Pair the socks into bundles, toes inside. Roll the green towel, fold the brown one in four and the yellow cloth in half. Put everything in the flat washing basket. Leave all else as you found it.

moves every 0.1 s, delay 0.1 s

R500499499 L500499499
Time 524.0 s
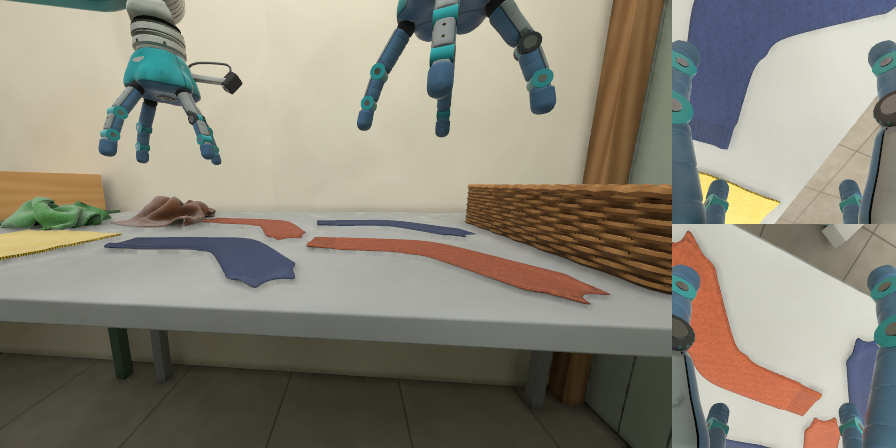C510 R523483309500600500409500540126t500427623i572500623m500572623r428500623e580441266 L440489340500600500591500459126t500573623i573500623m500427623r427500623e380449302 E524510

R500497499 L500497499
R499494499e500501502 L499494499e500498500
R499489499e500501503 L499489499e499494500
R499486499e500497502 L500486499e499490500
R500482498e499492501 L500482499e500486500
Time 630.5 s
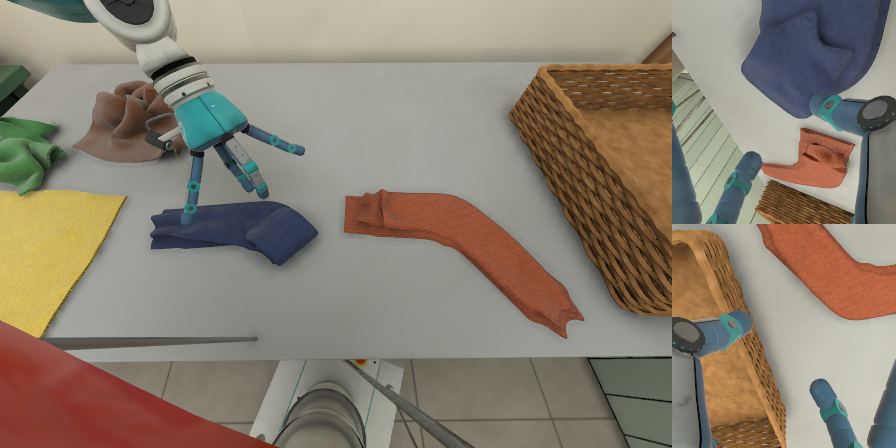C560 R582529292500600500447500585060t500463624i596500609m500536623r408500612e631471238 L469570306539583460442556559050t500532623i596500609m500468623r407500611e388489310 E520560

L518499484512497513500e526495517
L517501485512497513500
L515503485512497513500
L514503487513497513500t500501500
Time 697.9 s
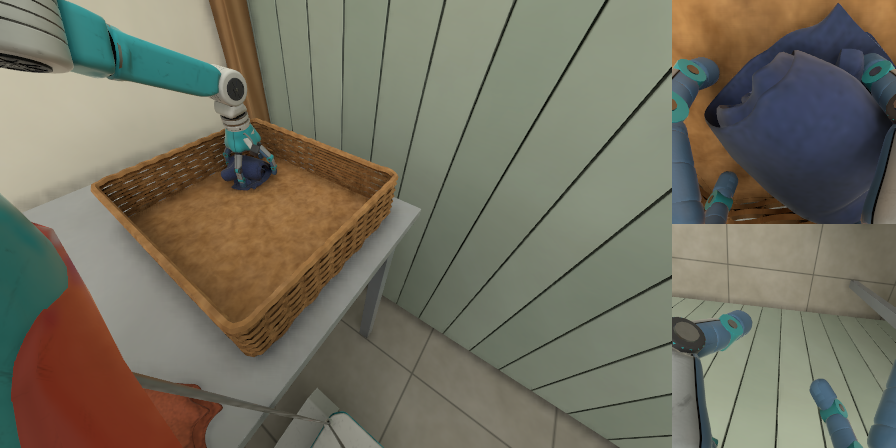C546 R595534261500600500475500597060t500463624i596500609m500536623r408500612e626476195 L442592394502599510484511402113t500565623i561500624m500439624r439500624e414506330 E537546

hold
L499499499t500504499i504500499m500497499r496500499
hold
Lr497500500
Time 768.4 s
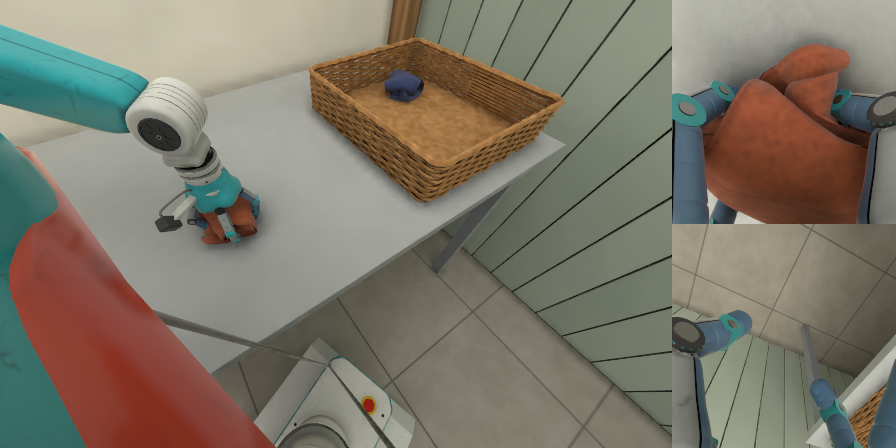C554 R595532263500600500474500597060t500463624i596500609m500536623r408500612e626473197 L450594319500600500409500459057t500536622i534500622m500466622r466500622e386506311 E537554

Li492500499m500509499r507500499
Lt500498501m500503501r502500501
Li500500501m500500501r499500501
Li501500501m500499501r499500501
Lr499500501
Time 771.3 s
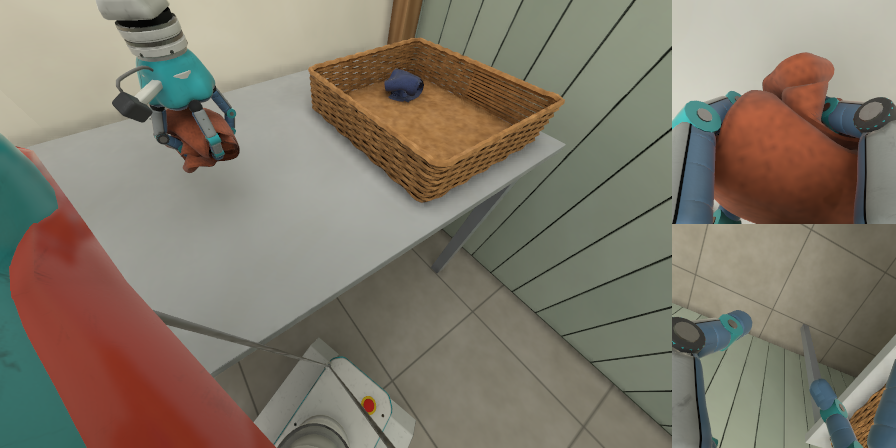C554 R595532263500600500474500597060t500463624i596500609m500536623r408500612e626473197 L449557333500600500426500432042t500529623i526500623m500474623r472500623e381484319 E537554

L500469530500490500500
L499468531500490500500
L499466532500490500500
L499472527500492500500
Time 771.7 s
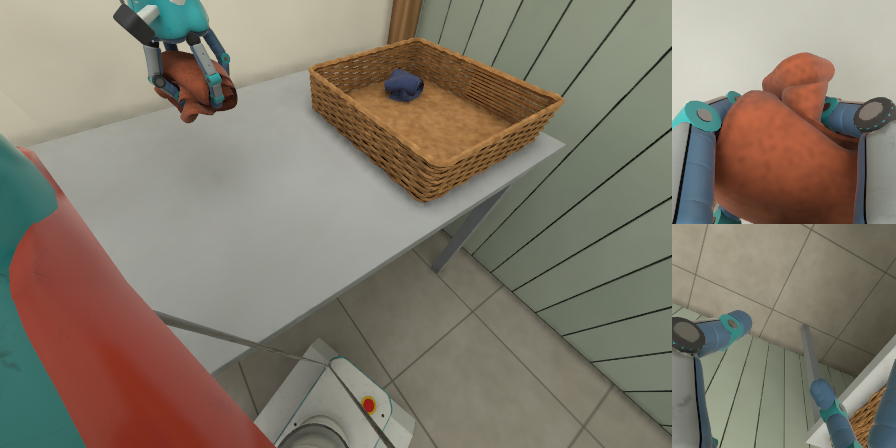C554 R595532263500600500474500597060t500463624i596500609m500536623r408500612e626473197 L449542348500600500439500421042t500529623i526500623m500474623r472500623e382475322 E537554

L499485513
hold
hold
hold
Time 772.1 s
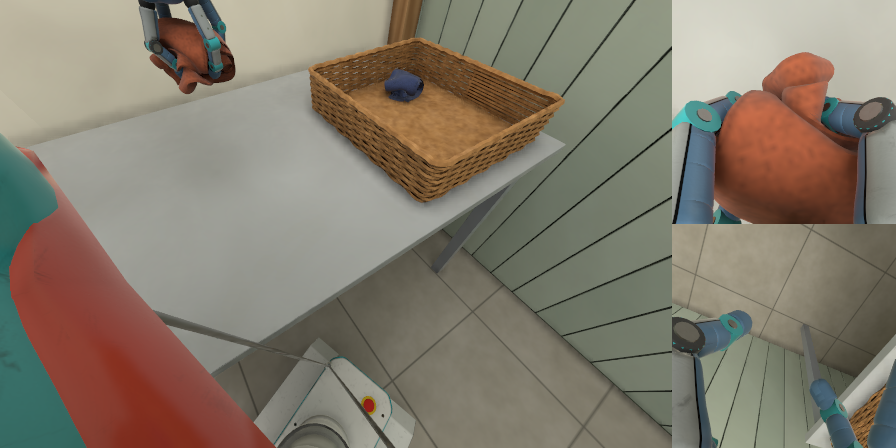C554 R595532263500600500474500597060t500463624i596500609m500536623r408500612e626473197 L449538351500600500441500419042t500529623i526500623m500474623r472500623e383473323 E537554

L500499500
hold
hold
B506500495
B518500486
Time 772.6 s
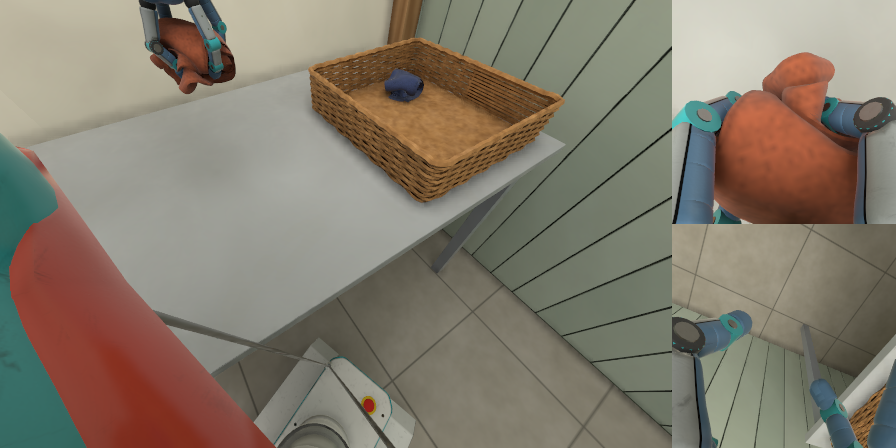C554 R595532263500600500474500597060t500463624i596500609m500536623r408500612e627473198 L449538352500600500441500419042t500529623i526500623m500474623r472500623e384474324 E537554

B530499473
R504501503 B541499462
L503500502 B551499455
R500499499 B558497449
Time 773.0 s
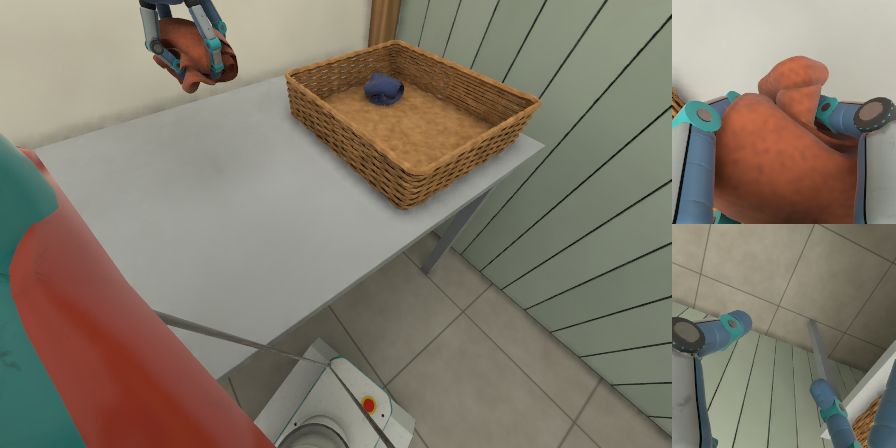C554 R595532263500600500474500597060t500463624i596500609m500536623r408500612e627473197 L449538352500600500441500419042t500529623i526500623m500474623r472500623e387474328 E537554

L501499500 B562496447
B562495450
B560494454
B554493466
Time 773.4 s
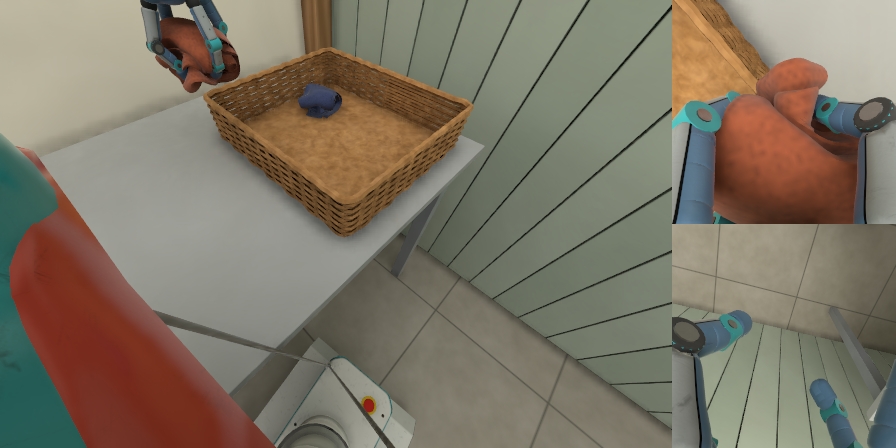C555 R596532262500600500474500597060t500463624i596500609m500536623r408500612e627473196 L449538351500600500441500419042t500529623i526500623m500474623r472500623e387474328 E537554

B545492482
R499498499 L498498498 B534491495
R497497498 B521490506
hold
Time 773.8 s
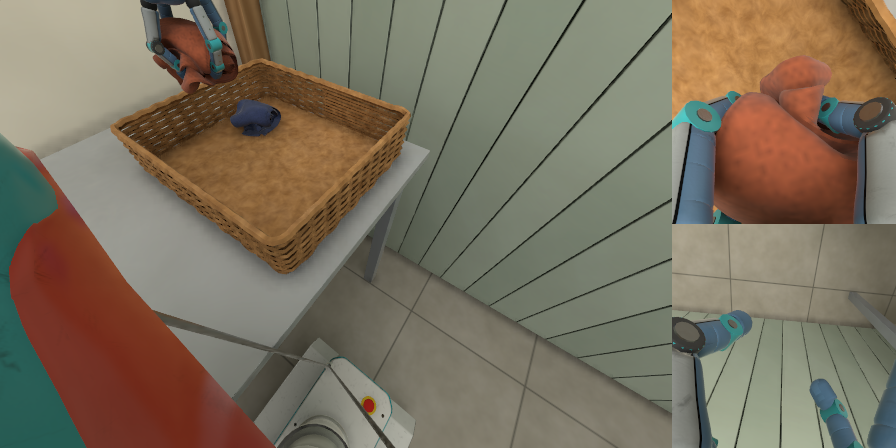C555 R595532262500600500474500597060t500463624i596500609m500536623r408500612e626473197 L449539351500600500441500419042t500529623i526500623m500474623r472500623e382473322 E537554

hold
hold
hold
L501499501
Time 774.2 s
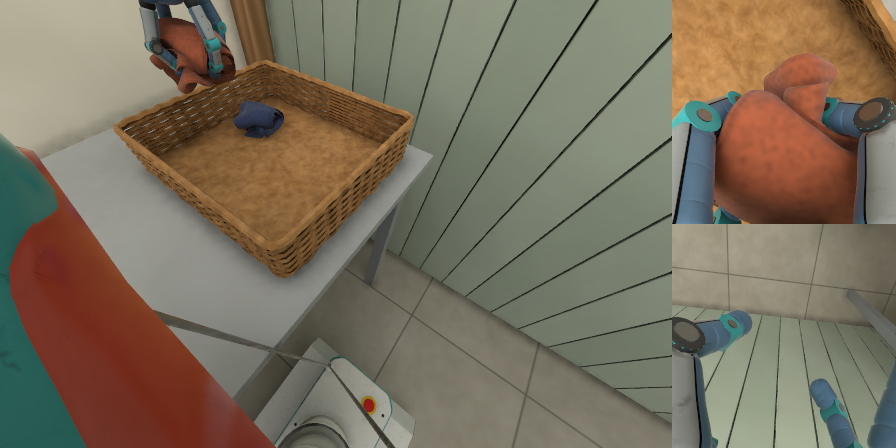C554 R595532263500600500475500597060t500463624i596500609m500536623r408500612e626473197 L449538351500600500441500419042t500529623i526500623m500474623r472500623e383474324 E537554

hold
hold
hold
hold
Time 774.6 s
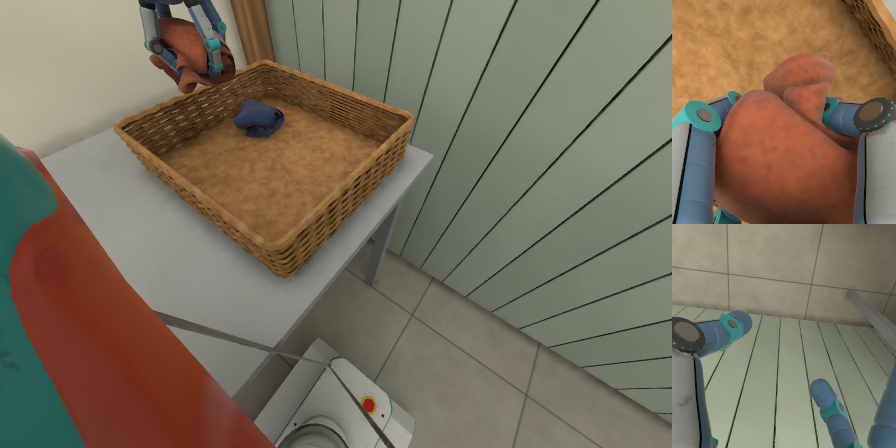C554 R595532263500600500474500597060t500463624i596500609m500536623r408500612e626473197 L449538351500600500441500419042t500529623i526500623m500474623r472500623e383473323 E537554

hold
B500500500
hold
L496501503501499500500
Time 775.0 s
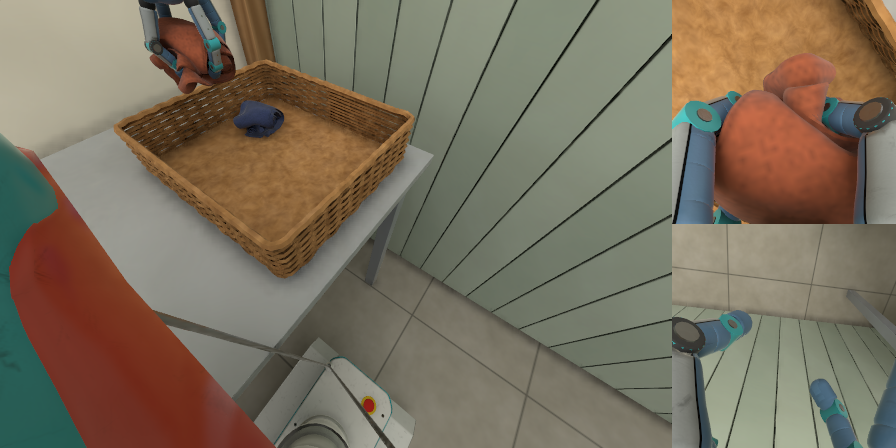C554 R595532263500600500474500597060t500463624i596500609m500536623r408500612e626473197 L449538351500600500441500419042t500529623i526500623m500474623r472500623e383473323 E537554

L485511516503497499500
L475519528504496497500
L471522531505495497500
L472522529505495497500
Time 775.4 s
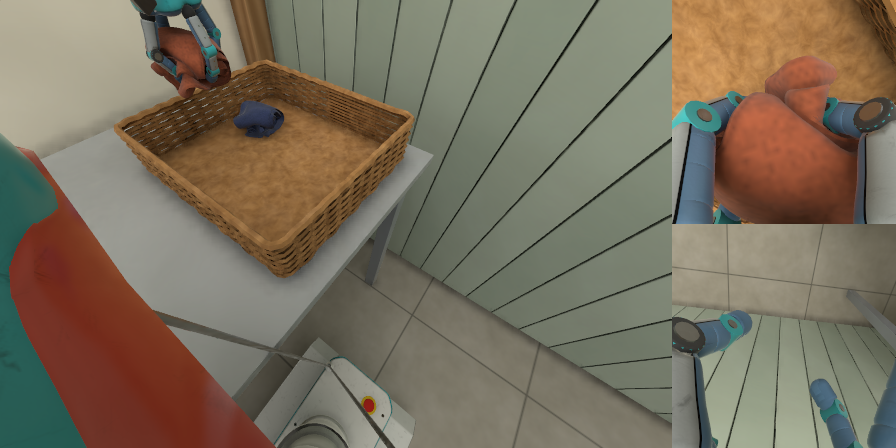C554 R595532263500600500474500597060t500463624i596500609m500536623r408500612e626473197 L443543358502600503444504417042t500529623i526500623m500474623r472500623e381473321 E537554

L474522527505495497500
L477521525506495498500
L479521523506495498500
L481521520505495497500
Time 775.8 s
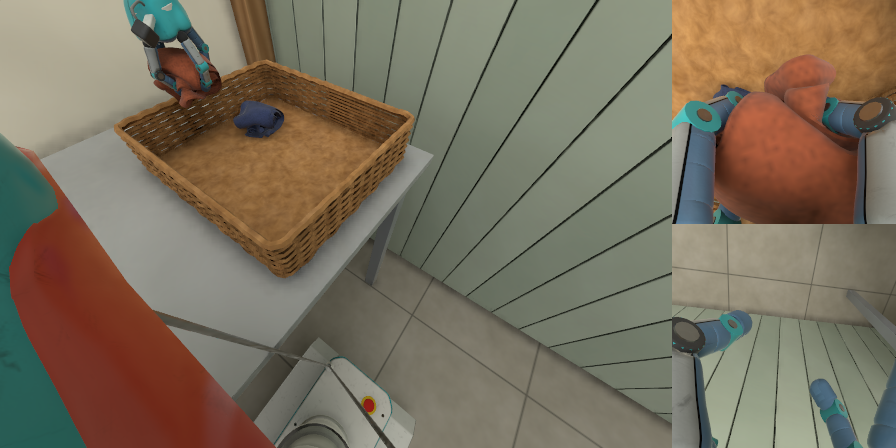C554 R595532263500600500474500597060t500463624i596500609m500536623r408500612e626473197 L431554372506599512452514413042t500529623i526500623m500474623r472500623e379477318 E537554

L485521516505495497500
L488520512506495498500
L492519508506495498500
L496519505505495497500
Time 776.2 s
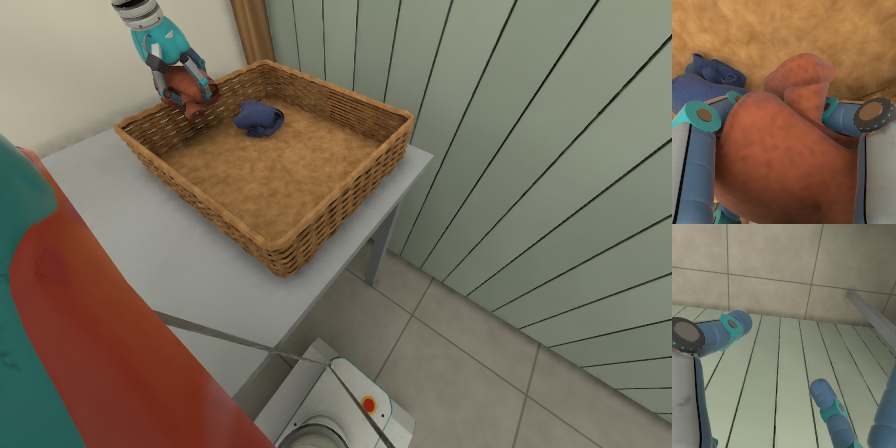C554 R595532263500600500474500597060t500463624i596500609m500536623r408500612e626473197 L426563379508598519459521411042t500529623i526500623m500474623r472500623e378482317 E537554

L498519502504497498500
L499520500503499499500
L500520500503500499500
L500520500503501499500
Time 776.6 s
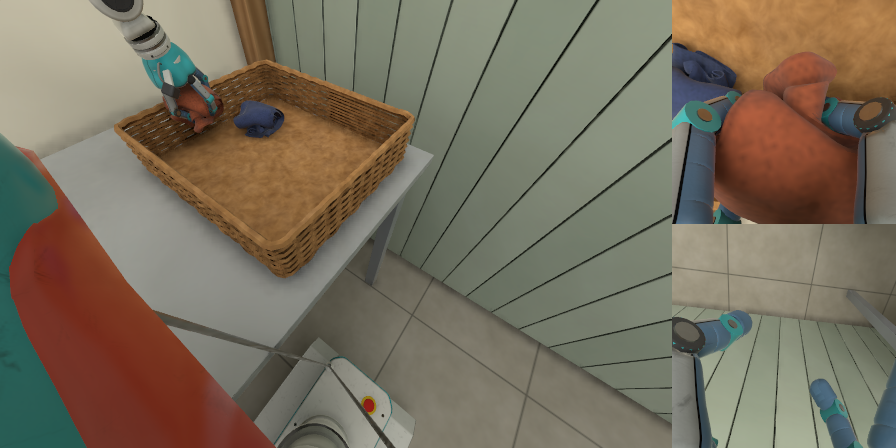C554 R595532263500600500474500597060t500463624i596500609m500536623r408500612e626473197 L425572380510596525464527411042t500529623i526500623m500474623r472500623e379488315 E537554

L500519499503501499500
L500517499503500499500
L500514499503500499500
L500512499503500499500
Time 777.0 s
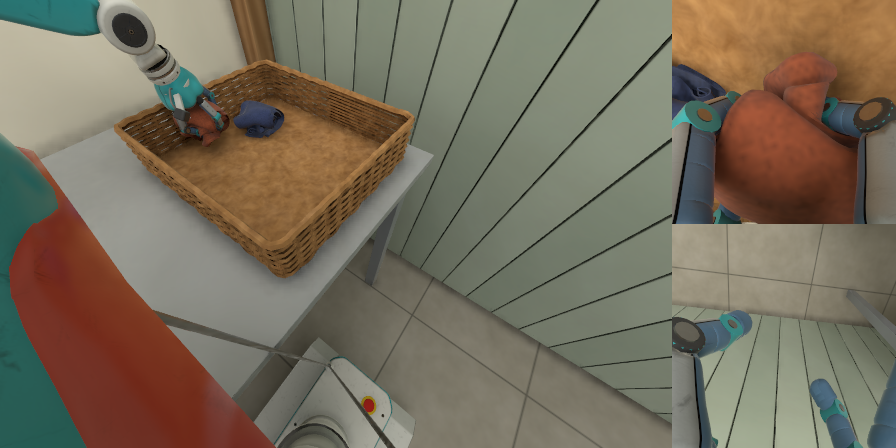C554 R595532263500600500474500597060t500463624i596500609m500536623r408500612e626473197 L425580381512595530464532413042t500529623i526500623m500474623r472500623e380494314 E537554

L499509499502500499500
L499508497501500499500
L498506497502500499500
L497505496
